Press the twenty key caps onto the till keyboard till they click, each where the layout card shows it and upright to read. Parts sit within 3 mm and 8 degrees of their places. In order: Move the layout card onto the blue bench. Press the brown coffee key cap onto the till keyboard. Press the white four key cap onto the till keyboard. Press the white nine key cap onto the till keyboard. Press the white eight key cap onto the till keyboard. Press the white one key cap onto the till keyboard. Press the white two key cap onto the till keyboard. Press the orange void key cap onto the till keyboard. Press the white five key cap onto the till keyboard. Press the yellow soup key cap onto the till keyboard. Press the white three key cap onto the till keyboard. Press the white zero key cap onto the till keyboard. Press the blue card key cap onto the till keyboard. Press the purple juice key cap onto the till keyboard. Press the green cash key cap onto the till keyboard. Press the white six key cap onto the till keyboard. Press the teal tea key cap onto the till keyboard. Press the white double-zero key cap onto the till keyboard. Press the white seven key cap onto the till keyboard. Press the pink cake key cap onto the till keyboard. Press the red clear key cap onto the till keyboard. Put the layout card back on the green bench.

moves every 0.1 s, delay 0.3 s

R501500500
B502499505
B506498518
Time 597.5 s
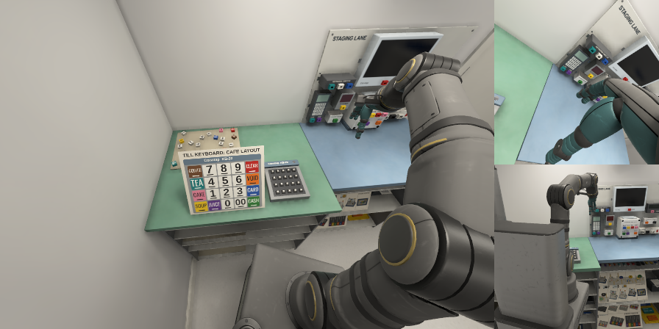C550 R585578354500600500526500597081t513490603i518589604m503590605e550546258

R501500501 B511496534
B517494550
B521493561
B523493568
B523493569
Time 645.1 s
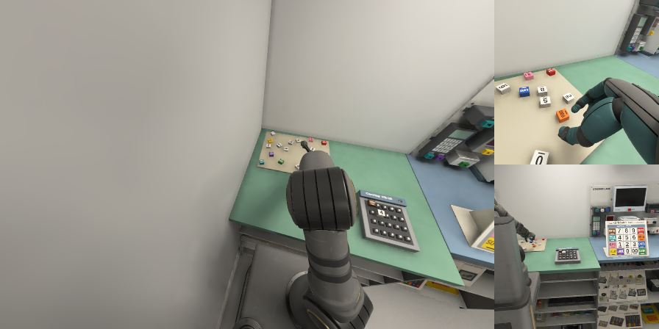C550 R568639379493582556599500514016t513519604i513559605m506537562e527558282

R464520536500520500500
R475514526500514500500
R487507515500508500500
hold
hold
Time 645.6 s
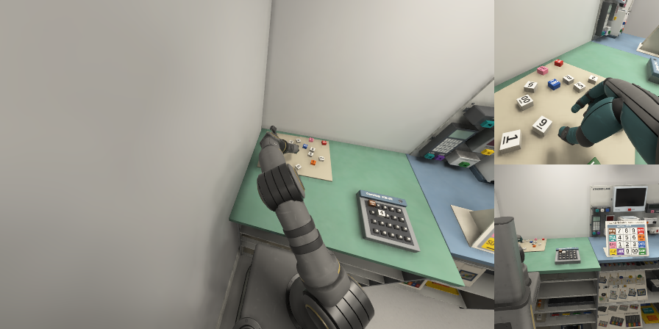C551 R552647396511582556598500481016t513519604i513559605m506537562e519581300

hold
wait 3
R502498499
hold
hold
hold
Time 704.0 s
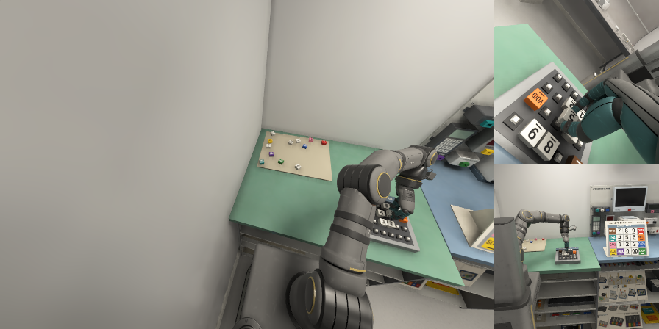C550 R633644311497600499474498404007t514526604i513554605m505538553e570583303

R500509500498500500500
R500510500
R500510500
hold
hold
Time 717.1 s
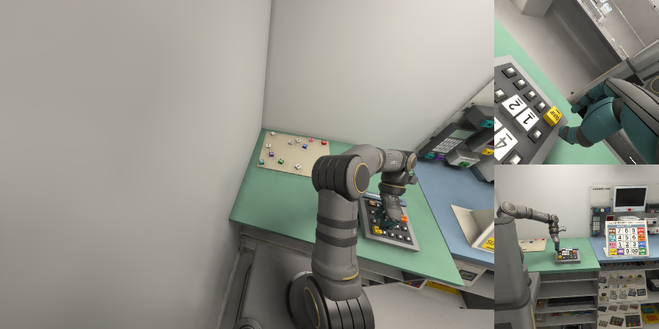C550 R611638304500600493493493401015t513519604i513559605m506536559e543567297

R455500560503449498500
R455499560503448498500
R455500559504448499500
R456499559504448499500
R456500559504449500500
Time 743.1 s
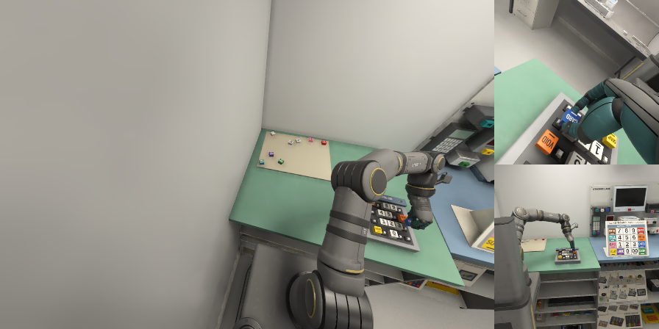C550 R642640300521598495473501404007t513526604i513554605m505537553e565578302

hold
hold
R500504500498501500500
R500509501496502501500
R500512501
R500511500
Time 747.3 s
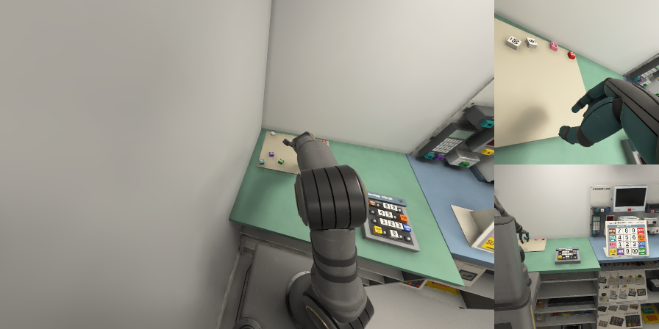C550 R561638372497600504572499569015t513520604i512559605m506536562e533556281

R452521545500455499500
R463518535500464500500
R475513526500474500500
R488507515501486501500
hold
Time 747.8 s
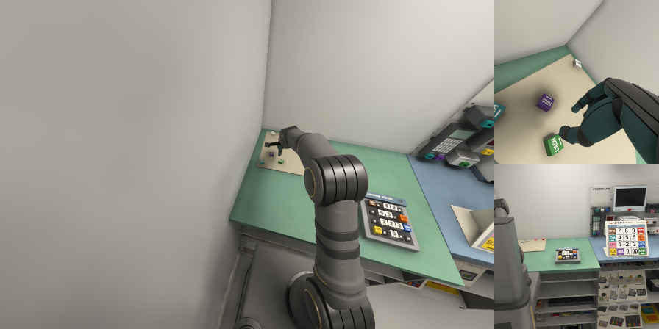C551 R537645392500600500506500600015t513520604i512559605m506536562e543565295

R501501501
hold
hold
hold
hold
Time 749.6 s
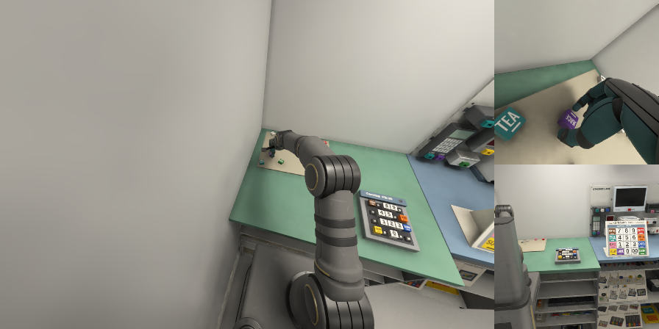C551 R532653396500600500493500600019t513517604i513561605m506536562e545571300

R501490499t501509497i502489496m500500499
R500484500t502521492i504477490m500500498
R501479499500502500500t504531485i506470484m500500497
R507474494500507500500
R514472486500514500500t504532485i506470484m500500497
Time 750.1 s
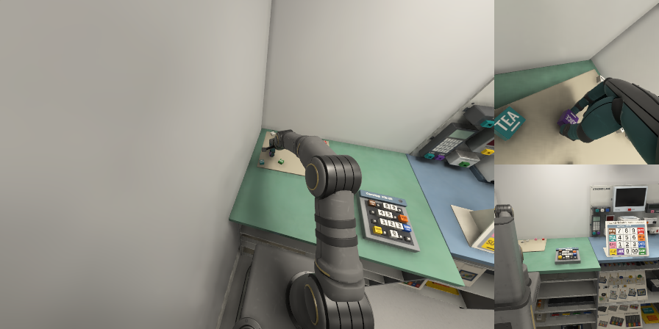C551 R532651395500600500493500600009t513523605i513553605m506536561e545569299

R524473474500525500500
R533478464500536500500m500500497
R541485455500546500500
R547493449499551500500
R550497446499554500500t504531485m500500498
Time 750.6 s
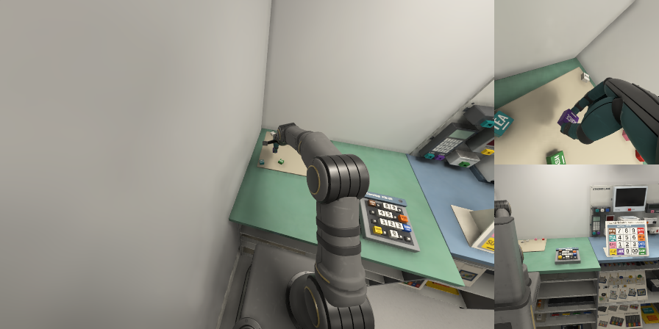C551 R538640389500600500514500599007t513525604i513553605m506537557e539560290

R551499446499555499500
R551500446499555499500
R550500446499555499500m500501498
R550500446499555499500
R550500446499555499500
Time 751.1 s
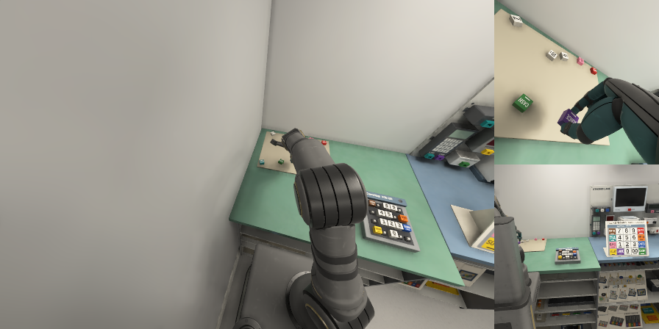C550 R558637367499600500580501560007t513525604i513553605m506537554e530555279

R551501445499555499500
R550500445499555500500e509504512
R550500445499555500500
R550500446499555500500
R550500446498555500500
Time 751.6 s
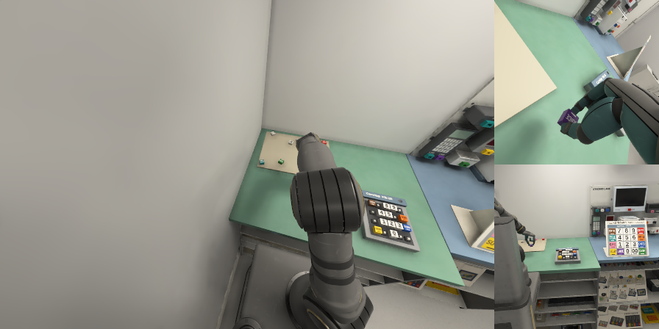C550 R582638340500600501596501472008t513525604i513553605m506538553e530555279

R550500446499555500500
R550500446499555500500
R549500447499554500500
R546501450499550500500
R541502455500545500500
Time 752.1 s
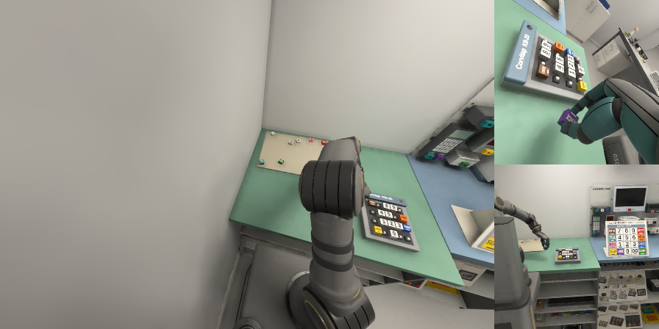C550 R602638318500600501549501413008t513525604i513553605m506538553e539560289

R532504465500535500500
R523507475500525500500
R513509486499514500500
R506510494
R501507499
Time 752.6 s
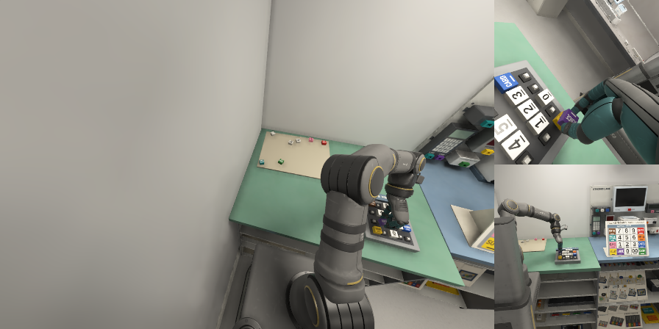C550 R621639298500600500478500402008t513525604i513553605m506538553e555567297

R500504500
hold
hold
R500499500501500500500
hold
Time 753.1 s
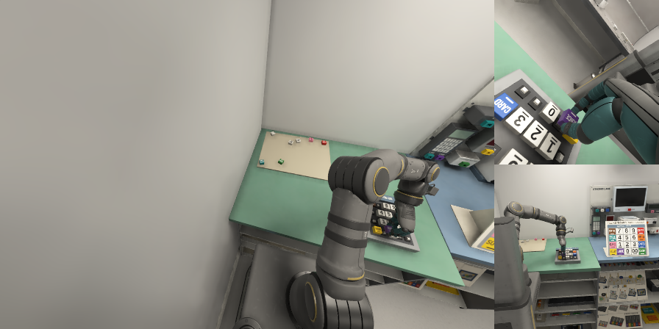C550 R622642296500600499473499404008t513525604i513553605m506538553e557569298

hold
R500505500499500500500
R500509499498500500500
R500511499498500500500
R500510500
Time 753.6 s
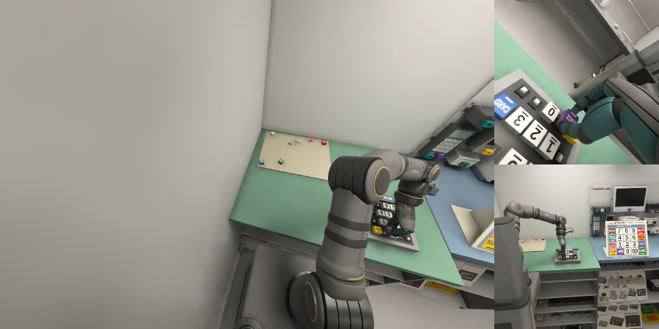C550 R622642296500600500473500404008t513525604i513553605m506538553e557569298

R500510500
R500510500
R500509500
R500509500
hold
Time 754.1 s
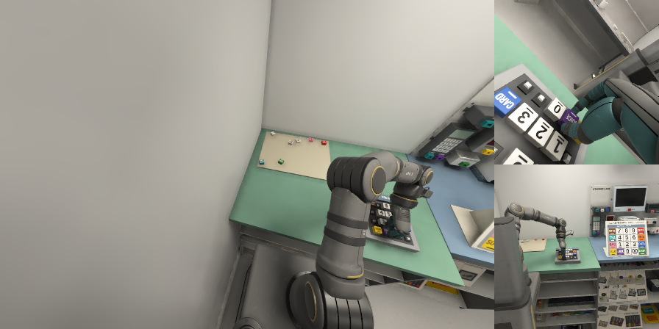C550 R622647296500600498473498404008t513525604i513553605m506538553e558571299

hold
R501507501
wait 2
R501502501t502524491i504476489
R501499501t501508498i501491498
R501498501t500499500i500501500
R501498500t500499500
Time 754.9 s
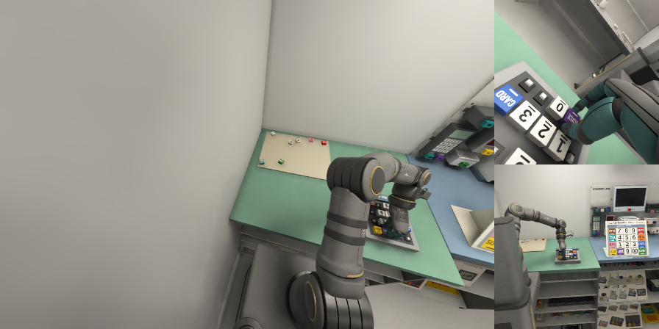C550 R622648296500600498472499404007t513525604i513553605m506538553e558572300

R500494500t500498500i500501500
R500490500t500498500i500501500
R500483500t500496500i500503500
R499480501500499500500
R494480507500494500500m500499504
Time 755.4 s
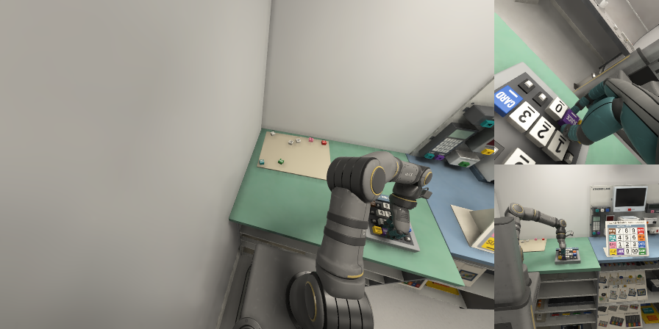C550 R622646295500600498473498404012t512522604i513556606m506538553e557571299

R487483515500486500500m500498506
R475490528500475500500t501500500i500501500m500499506
R465495539500465500500m500500505
R456499548500457500500m500501504
R451500554500452500500
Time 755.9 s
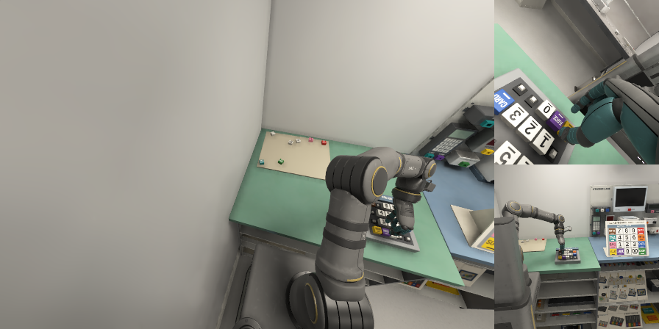C550 R619638299501600499483499401016t512519604i513558605m506536557e551566296

R448500556500449501500
R448500557500448501500
R448500558500448501500
R448500558500448500500
R448500558501448500500
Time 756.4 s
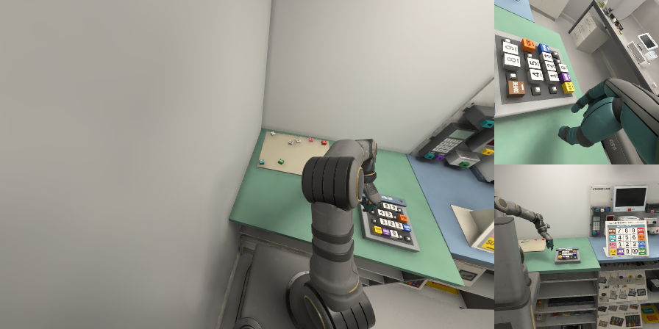C550 R599638321501600499551499414016t513519604i513559606m506537562e535560288

R448500557501448500500
R448500557501448501500
R448501558500448501500
R449506558500448501500
R450513558501449501500
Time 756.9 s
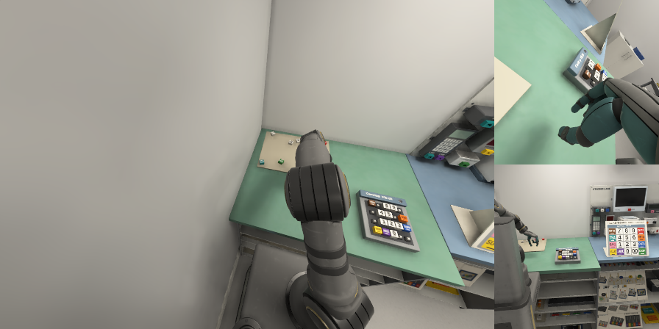C550 R573638350501600500599499486016t513519604i513559606m506537562e527558282

R453519554501452501500
R457521549501456501500
R467518538501465501500
R478514527501475501500
R490508515501487501500
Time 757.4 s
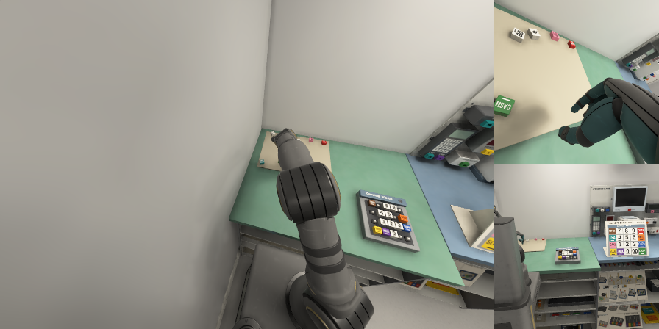C550 R552643373501600499585500553016t513519604i513559606m506537562e526562287

R497503507
hold
hold
R502500500500500500500
R502501500t500497501i500503500
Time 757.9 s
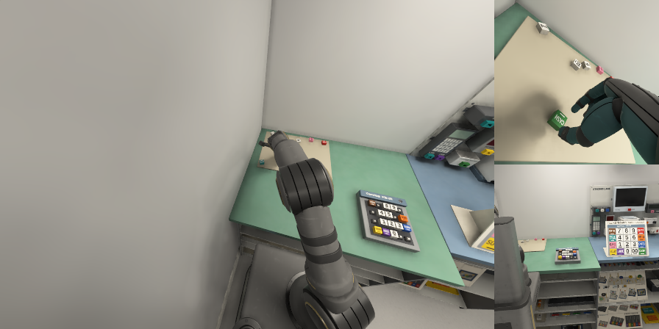C550 R544647382500600500566500576016t513519604i513559606m506537562e527565290

R500507502
R499513503t500498500
R499516503
R500513502
R500508500
hold
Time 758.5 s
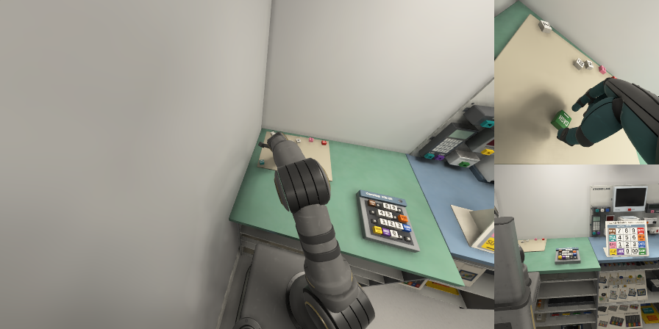C551 R544651383500600500565500576020t513517605i513562606m506537562e526567292

R501501500500499500500
R501500500
hold
Rt500503500i500497500
Rt500509500i500491500
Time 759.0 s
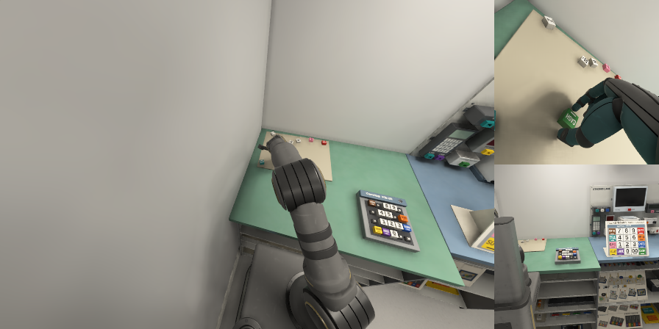C550 R543653383500600500565500576020t513517604i513562606m506537562e526568293

R501500500t500512500i500488500
Rt500503500i500496499
Rt501513496i502487495m500500499
R501496500t502525490i504476489m500500497
R501491500t504532485i506471485
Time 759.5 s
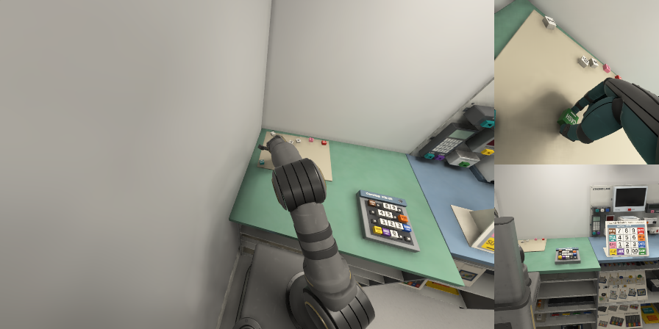C550 R543653383500600500565500576010t513523605i513555606m506537562e526568293

R501484500m500500497
R502479499500501500500i504470485m500500497
R508474493500506500500
R516472485500512500500m500500497
R529473473500522500500
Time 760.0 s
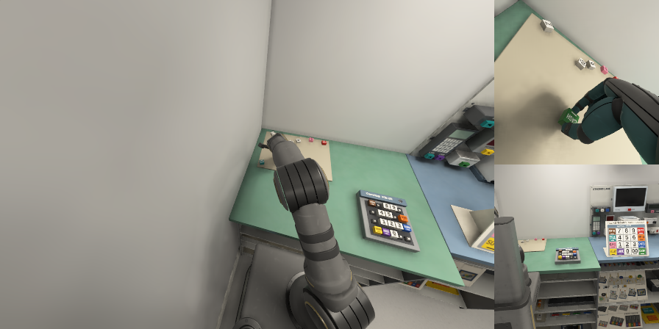C550 R544649383500600500565500576007t513526604i513553605m506537558e527566291

R539478463500531500500
R550486454500539500500m500500498
R556494448500544500500
R559498445499547500500
R560500444499547500500
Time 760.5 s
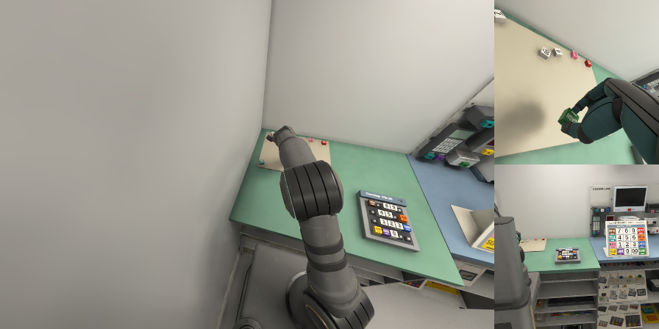C550 R556638371500600501587500548007t513526604i513554605m506537555e527559284

R560500445499547500500m500501499
R560500444499547500500
R560500444499548500500
R560500444499548500500
R560500444499548500500
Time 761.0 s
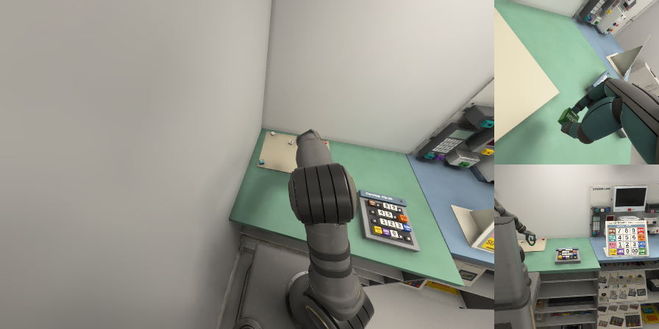C550 R582638346500600501598501479007t513526604i513554605m506538553e531557282

R559500445499547500500
R559500445499547500500
R559500445499547500500
R559500445500546499500
R558500445500545499500
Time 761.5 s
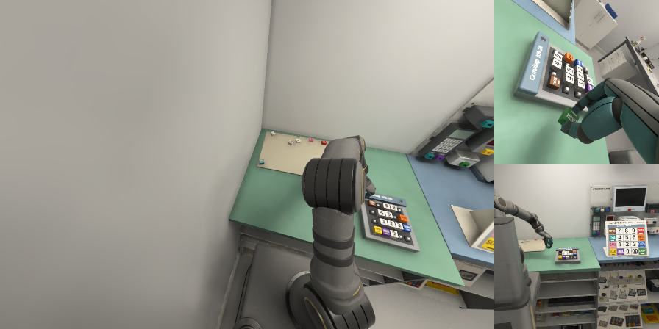C550 R609638321500600501558501419007t513526604i513554605m506538553e540560290

R555500449500543499500
R549501454500539500500
R538505464500530500500
R527508474500521500500
R515510485500512500500
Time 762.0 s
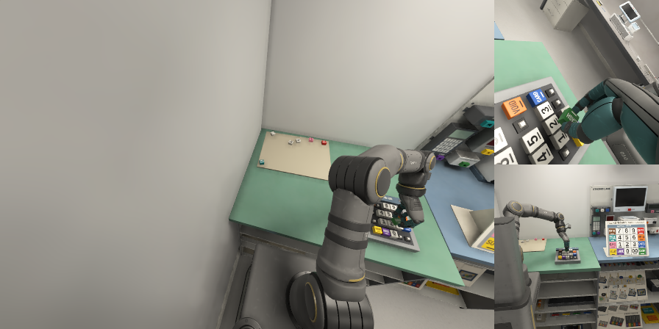C550 R633638298500600500492500400007t513526604i513554605m506538553e562570298

R507510494
R502507499
hold
hold
Rt503528486
